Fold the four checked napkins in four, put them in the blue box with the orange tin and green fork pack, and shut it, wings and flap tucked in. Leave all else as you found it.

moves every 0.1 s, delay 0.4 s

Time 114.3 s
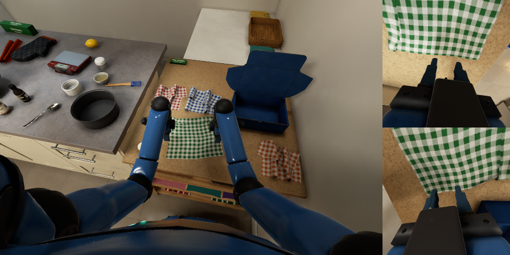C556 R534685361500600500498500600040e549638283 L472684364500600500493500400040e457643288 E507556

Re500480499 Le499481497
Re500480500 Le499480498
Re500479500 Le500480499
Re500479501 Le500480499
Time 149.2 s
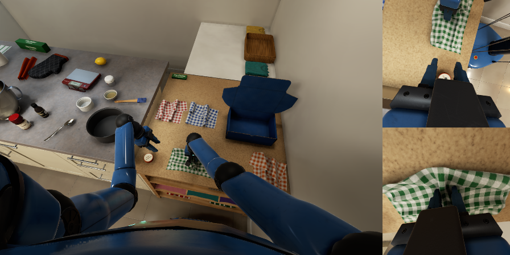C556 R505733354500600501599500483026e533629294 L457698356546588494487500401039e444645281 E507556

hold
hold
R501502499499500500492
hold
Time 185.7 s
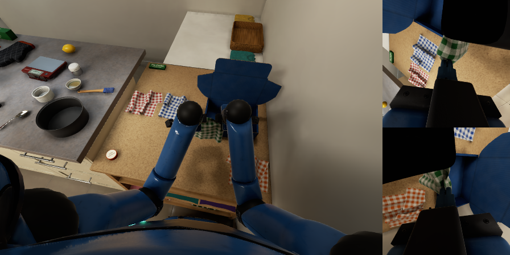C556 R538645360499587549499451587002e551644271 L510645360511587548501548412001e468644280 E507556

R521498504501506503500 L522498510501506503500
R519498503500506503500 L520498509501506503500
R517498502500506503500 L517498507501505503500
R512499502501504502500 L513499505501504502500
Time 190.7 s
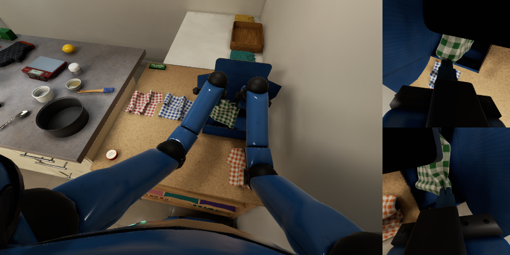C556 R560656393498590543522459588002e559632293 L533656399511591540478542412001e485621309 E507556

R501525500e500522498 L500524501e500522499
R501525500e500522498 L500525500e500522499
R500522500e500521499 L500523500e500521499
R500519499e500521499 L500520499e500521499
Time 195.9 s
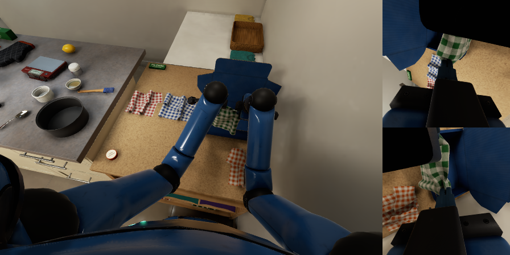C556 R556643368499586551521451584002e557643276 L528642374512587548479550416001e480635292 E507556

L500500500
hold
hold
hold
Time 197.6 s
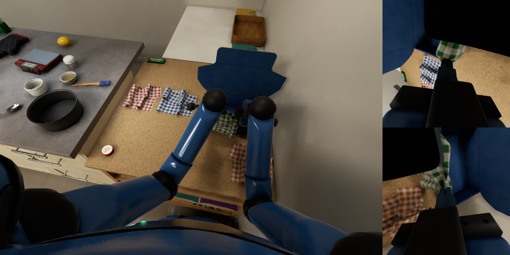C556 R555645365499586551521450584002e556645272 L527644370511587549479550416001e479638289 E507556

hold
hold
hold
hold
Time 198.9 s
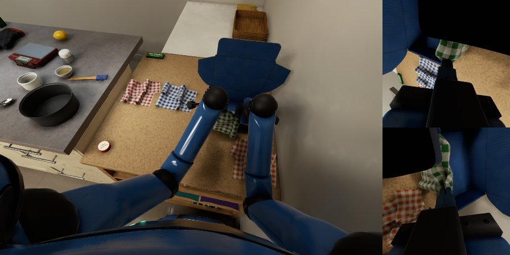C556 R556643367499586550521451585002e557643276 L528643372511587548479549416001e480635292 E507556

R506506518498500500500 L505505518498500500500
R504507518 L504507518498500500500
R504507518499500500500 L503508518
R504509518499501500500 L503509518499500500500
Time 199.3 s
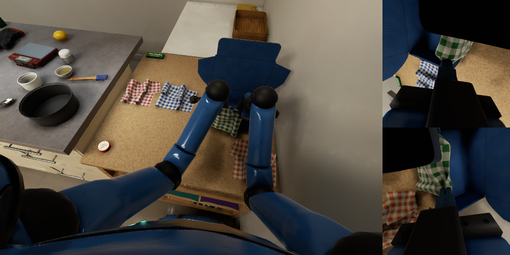C556 R558645374498588547521455587002e558639282 L530645380511589544479546414001e483631298 E507556

R504511517 L504510518
R504512517499500500500 L503512517
R503513516 L503513516500500500500
R503513515 L503513515
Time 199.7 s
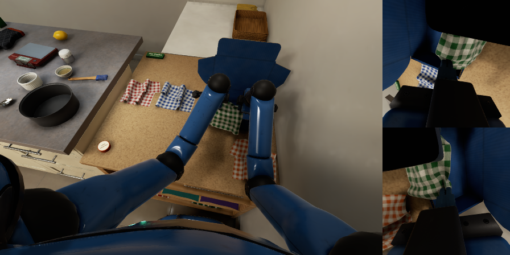C556 R560648382498590544521457588002e559636288 L532648388511590542479543412001e484626304 E507556

R503514514501500500500 L502513515
R503515514 L502515514501500500500
R503515513 L503515513
R502514511501500500500 L502515511501500500500
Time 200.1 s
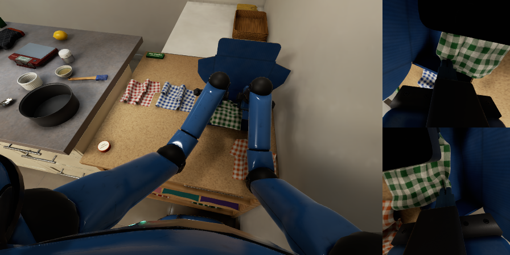C556 R562654390498590543521458588002e559633292 L534654396511591541479542412001e486622308 E507556

R502513509 L501513509
R501509506 L501509506
R500505503501501500500 L500506503501500500500
R500502501 L500503501
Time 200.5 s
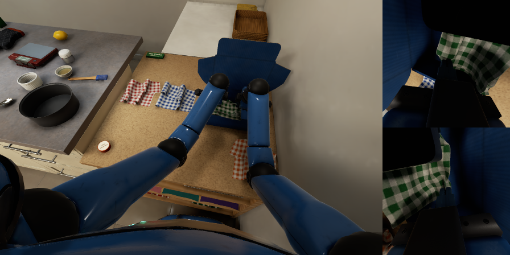C556 R563661396498590544521458588002e560632294 L535661402511590541479543412001e486619311 E507556

R500501500
L500499500
hold
hold
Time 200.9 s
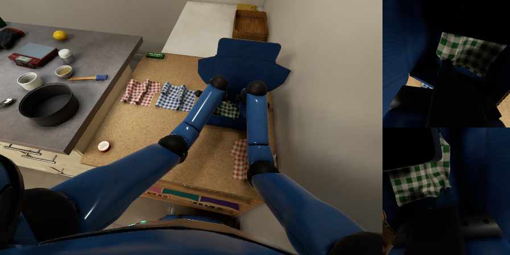C556 R563665399498589545522457587002e560631295 L536665404511590542479544413001e487618312 E507556

hold
R500500501 L500501500
R501502502 L500502501
R501504503501500499500 L500504504501500500500
R501506505502500499500 L501506505
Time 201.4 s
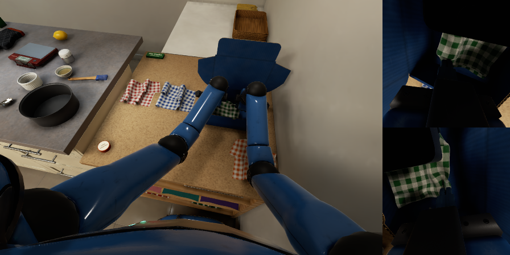C556 R563665399498589545522457587002e560631295 L536665404511590542479544413001e487618312 E507556

R501507506 L501508506502501500500
R502507507502500500500 L501508507
R502507508503499500500 L501508508502500500500
R502508508502500499500 L501507508502500500500
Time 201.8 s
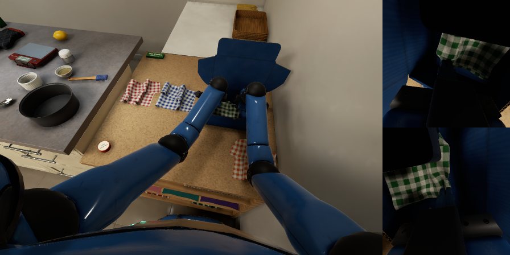C556 R564667400499589546521455587002e560631295 L536667406511590543479544413001e487617313 E507556

R502507509502500499500 L502506509503500500500
R501506509503500499500 L502506509503500500500
R502505509503500500500 L502506509502500500500
R502505509502500500500 L501504510503500499500
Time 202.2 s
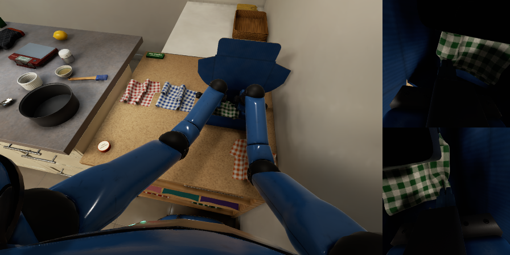C556 R565670404499587548521453586002e560630296 L536671409512588546478547414001e488614314 E507556

R502504509502500500500 L501504509
R501503508502500499500 L502504508502500500500
R501503506502500499500 L501502506
R501502504 L501501504501500500500
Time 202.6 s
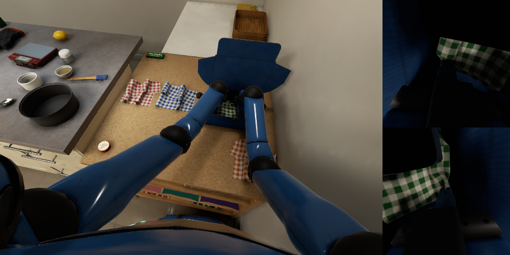C556 R565673408499586552520450584002e561629298 L537673414512586549479551416001e489610317 E507556

hold
R501501500
hold
hold
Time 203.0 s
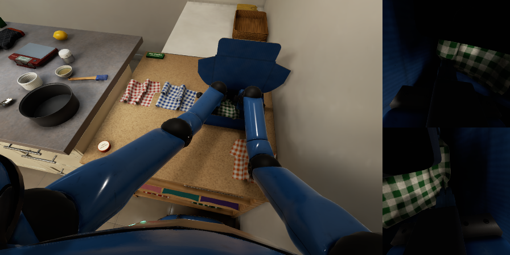C556 R566674411499584554520447583002e561627300 L538675416512585551479552417001e491605320 E507556

R500501500500500500514 L499500500500500500514
hold
L500500500
hold
hold
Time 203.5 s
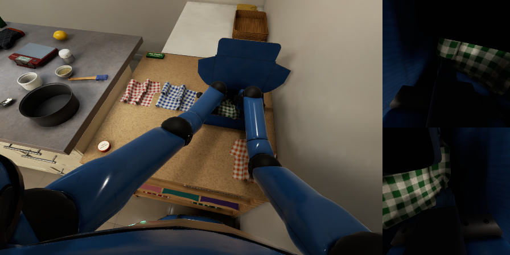C556 R566674411499584554520447583002e561627300 L538674417512585551479552417001e491605320 E507556

hold
hold
hold
hold
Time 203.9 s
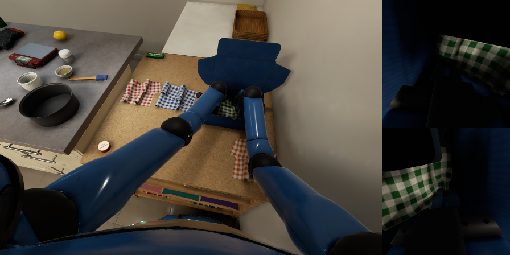C556 R566675411499584554520447583016e561627300 L538675416512585551479552417015e490605320 E507556

R501498503 L500498503501500500500
R501496505501501500500 L501496506
R501493506 L501493507501500500500
R501490506 L501489506
R501484504499500501500 L501485503499500500500
R500480500497500501500 L500480501498500500500
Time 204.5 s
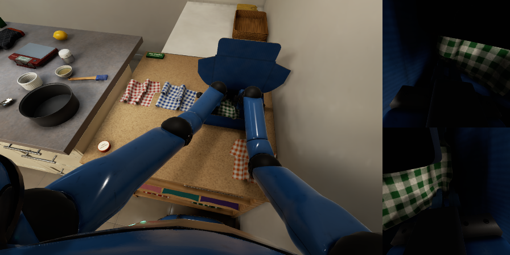C556 R566674412500584554520447582016e561626301 L538674417512585552479553418015e491602321 E507556

R500479498496500501500 L499479498497500501500
R499480496496500500500 L499480496496500501500
R499480494497500500500 L499480494496500500500
R498481491497500501500 L498481491496500500500
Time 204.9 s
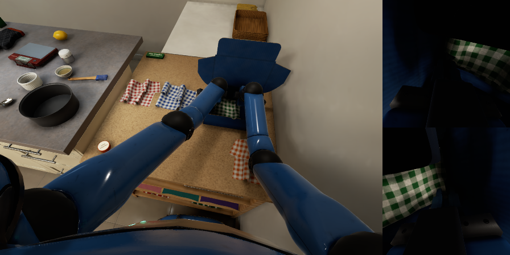C556 R566669414499584554521448583016e561624303 L539669419512585551479553418015e491601322 E507556

R498481489496500501500 L498482488496500501500
R498482488496500500500 L498481488496500501503
R498483488496500500500 L498483487497500500500
R497485487496500501509 L497485487497499500509
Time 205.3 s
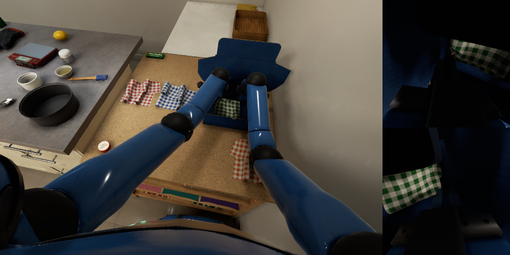C556 R566660412499587549521452585016e561623305 L538660417512588546479548415015e490604321 E507556

R497485487 L497486487497500501500
R497486486498500500516 L498486486498500501508
R497487484 L498487484499500500500
R497488483499500500508 L497488483499500500505
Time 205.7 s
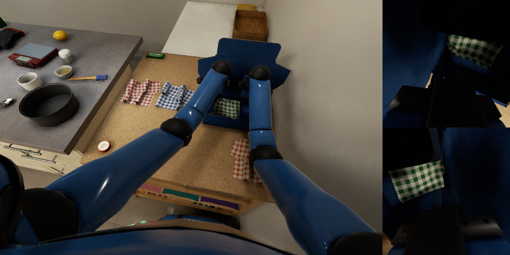C556 R565652407498590544522457588016e561623305 L537652412511590542478543413024e489607319 E507556

R496490484498500500500 L497490483498500500500
R497492486 L497492485
R498494489 L498494490
R499497493 L498497493
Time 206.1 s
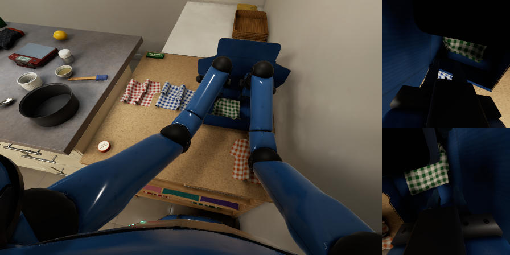C556 R564646400498591542522460589038e560625302 L536646405511591540478541411037e489612316 E507556

R499499497
R500499499499500500503 L500500499499500500503
hold
R500500500
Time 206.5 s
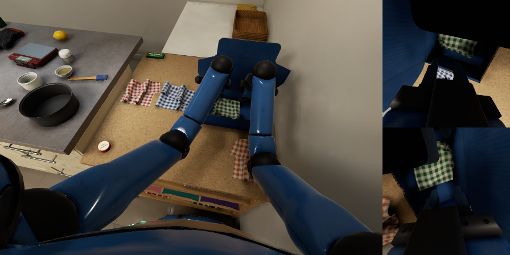C556 R563643395498591541522461589038e560627300 L535643400511592538478540411037e488615313 E507556

hold
L500499500
hold
hold
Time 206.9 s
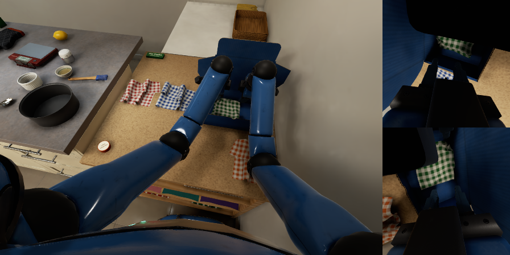C556 R562642394498592540522462590041e560627301 L535643399511592537478539410037e488615313 E507556

hold
R500498500 L500498500
R500492500e500493499 L500492500e500493500
R500484499e500485499 L500484500e500484499
R500477499e500479500 L500477499e500479500
R500474499e500478501 L499473499e501478501
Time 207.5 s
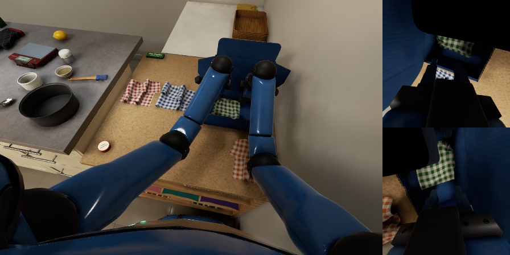C556 R562642394498592540522462590041e560627301 L535642399511592537478539410040e488615314 E507556

R500476500e500479501 L500476499e501479500
R500479500e500480500 L500479500e500480500
R500481500e500481499 L500482500e500481499
R500479500e500480500 L500480500e500480500
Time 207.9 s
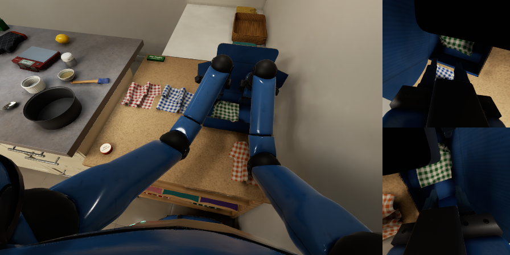C556 R562641394498592540522462590041e560626301 L535641399511592538478539410040e488614314 E507556

R500479500e500480500 L500480500e500480500
R500480500e500481499 L500480500e500480500
R500485500e500482498 L499485499e500482498
R500492500e500488497 L499492499e499488498
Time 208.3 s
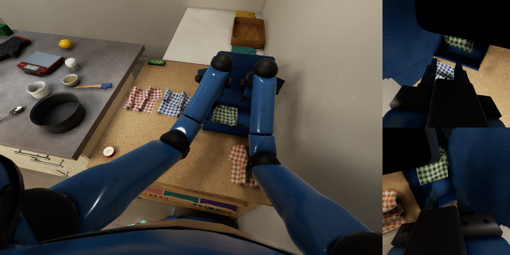C556 R562641394498592540522462590041e560626301 L535641399511592537478539410040e488614314 E507556

L500498500
hold
hold
hold
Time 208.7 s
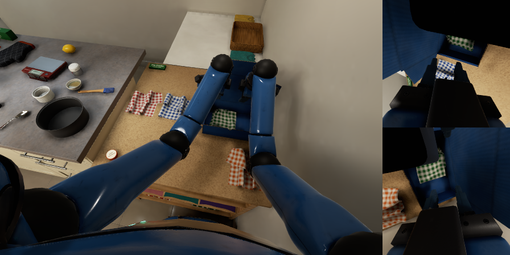C556 R563642394498592540522461590041e560627301 L534642399511592537478539410040e488615314 E507556

R500500494 L500500495
R502502488 L499501488500500501500
R504504480500500499500 L499504480499499501500
R505505474 L499506474498499501500
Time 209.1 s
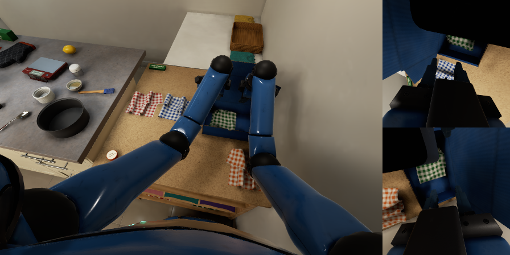C556 R563643394498592540522462590041e560627300 L535643399511592537478539410040e488615313 E507556

R506507470500500498500 L499508469498499501500
R507508467 L500510466498499502500
R507509467499500498500 L501512465497498502500
R507510468499500498500 L502512465497498501500
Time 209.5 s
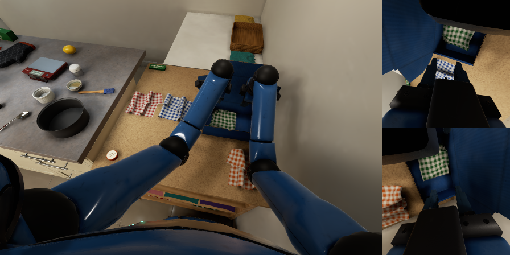C556 R564644386499592540522461590041e560632294 L534644391509593536479537410040e487620309 E507556

R508510470499500498500 L502513466497499501500
R508510472499500498500 L502514467497499502500
R507510475500500498500 L503514467497499502500
R508511477499500498500 L503515467497499502500
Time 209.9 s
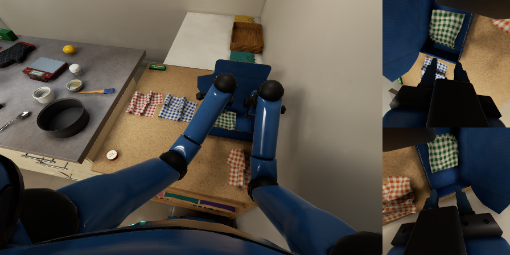C556 R567649372502592540520461590041e560639282 L534649376506594533480534408040e486628300 E507556

R508511479498500499500 L504516468496499501500
R508512481498500500500 L506516468495500501500
R508512482497500500500 L508517468494500501500
R508513483497500500500 L509518468494500501500
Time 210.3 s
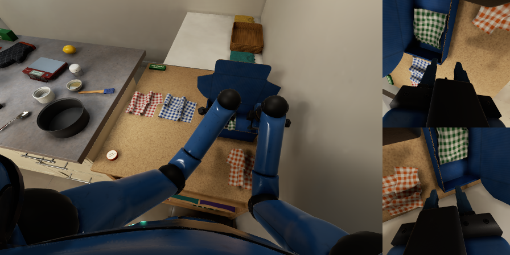C556 R571653360504592539519461590041e560644272 L536656361503595529481530406040e485634291 E507556

R508513484498500500500 L509519469494500500500
R508513484498500500500 L510520469494500500500
R508513485497500500500 L510520470495500501500
R507513485497500500500 L510520470495500501500
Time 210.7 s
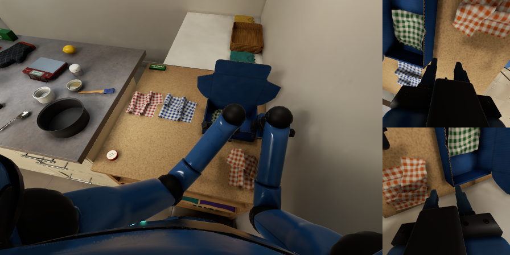C556 R574659352504593535519465592041e561646264 L539664347502598522481522404040e484637284 E507556

R507514484497500501500 L511521471494500500500
R506513484498500501500 L510522472494500500500
R506515482498500502500 L510523473494500501500
R507516481498500503500 L511523473495500501500
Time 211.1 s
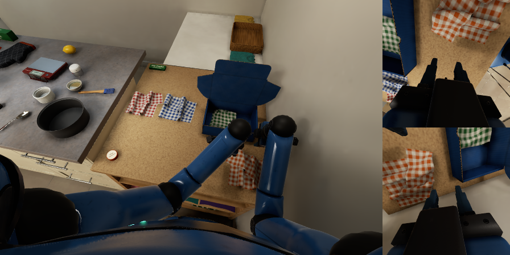C556 R578665345504595532519468593041e561648258 L543673334501599514481514403040e483640279 E507556

R507515482499500504500 L511522476496500500500
R507515483500501506500 L510519480496500500500
R507512486 L508514485497500501500
R506510490503501509500 L506509490498500501500
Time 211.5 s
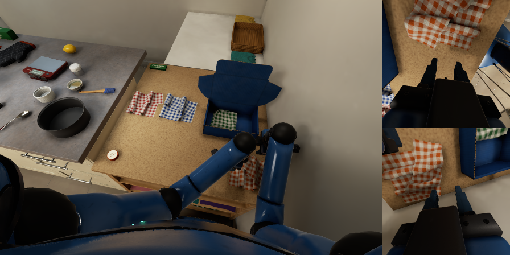C556 R580670338507596526517473595041e561649252 L549683321500600505481505402040e484641274 E507556

R505507493 L505504495
L504501497
hold
hold
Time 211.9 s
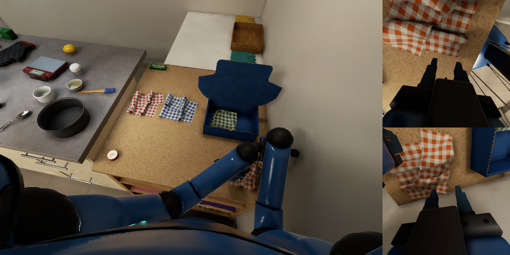C556 R581673333511597520516478596041e561649249 L551690315500600500481500402040e484641273 E507556

hold
hold
L504499499
L506499498
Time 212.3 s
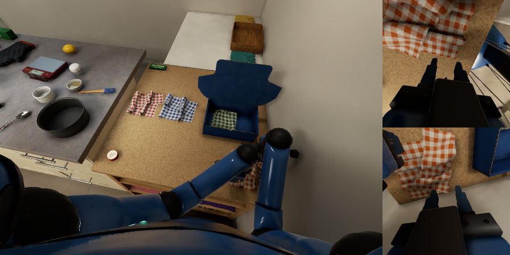C556 R581674333512597520516478596041e560649249 L551690314500600500481500402040e484641272 E507556

hold
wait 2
R505503498 L503501498
R504502499507501512500 L503503498
R502500501508501513500 L504504497
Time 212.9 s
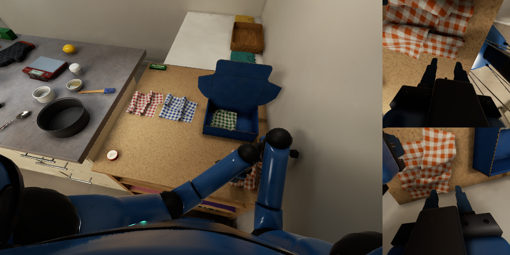C556 R581674333512597520516478596041e560649249 L552690314500600500481500402040e485641273 E507556

R500499503508501513500 L505505497500501500500
R499497504508501513500 L505506498
R498496505508501513500 L504507498
R498496506508500513500 L503506497
R498496506507500512500 L503506498
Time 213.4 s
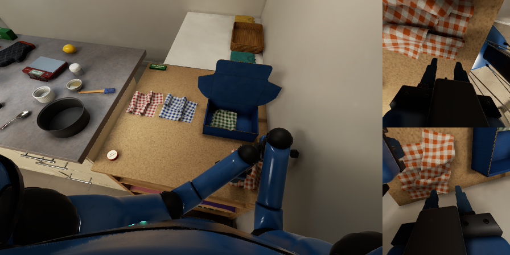C556 R580673334509597522517477596041e560649249 L552691314500600500480500402040e485641273 E507556

R499498504506500510500 L503504499
R501499503 L503502499
R501501502503499508500
hold
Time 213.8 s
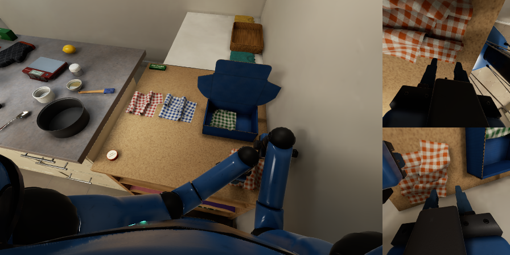C556 R578671337503596528520472594041e560649250 L552694313500600500480500402040e485641273 E507556

R502502500 L502501500
hold
hold
R502502502
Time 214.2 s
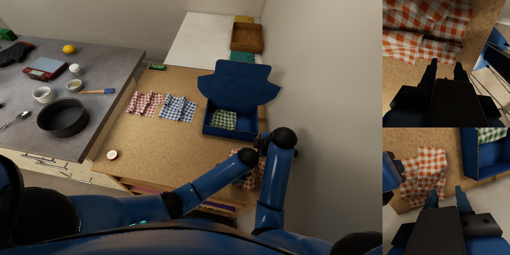C556 R576669338500595531522470593041e560649250 L553695313500600500480500402040e484641273 E507556

R500500505502498505500
R497498508501498504500
R495496511499498502500
R492494514499499500500 L500500500500501500500
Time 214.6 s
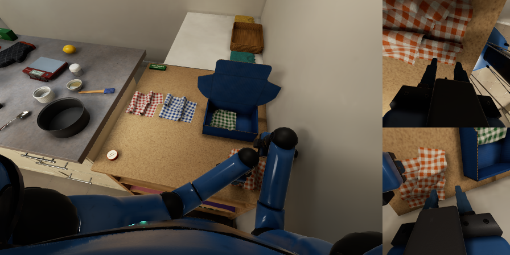C556 R576669338500595531522470593041e560649250 L553695313500600500480500402040e484641273 E507556

R491492515499499498500
R493494510499499498500
R496496504
R499499500500500500500 L500500500
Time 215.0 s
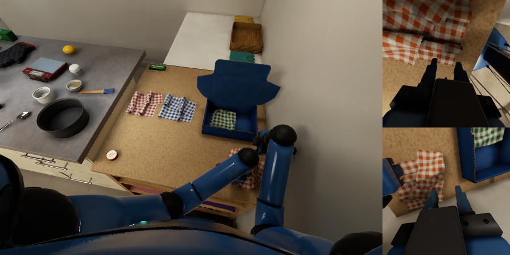C556 R574668342499595530521471593041e559648255 L552695313500600500480500402040e483641273 E507556

hold
hold
hold
L499501500
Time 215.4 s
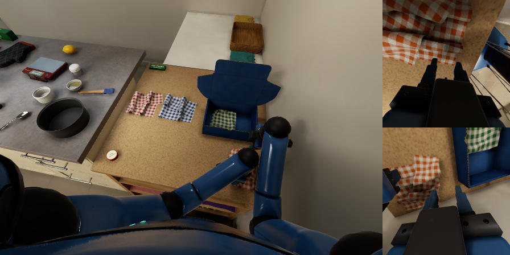C556 R572666345501596529520471594041e560648259 L552695313500600500479500402040e484641273 E507556

R500499500 L499504500
L498508500500499500500
L499510500
L499510500
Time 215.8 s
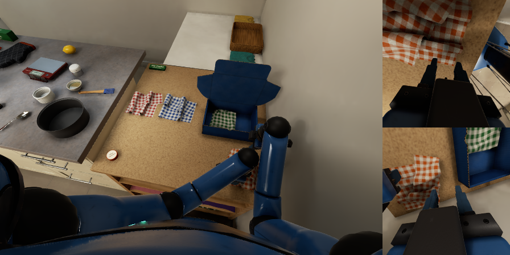C556 R572666345501596529520471594041e560648258 L552695313500600500479500402040e483641273 E507556

L500510500
L500508500
L500505500
hold
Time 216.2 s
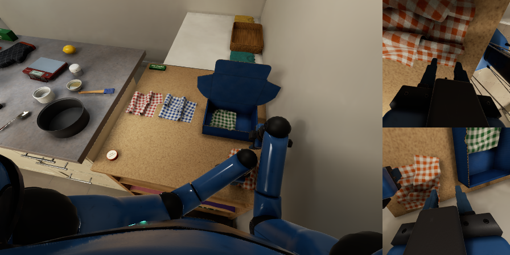C556 R572666345501596529520471594041e560648259 L552699313500600500480500402040e483641273 E507556

hold
hold
L500500500
hold
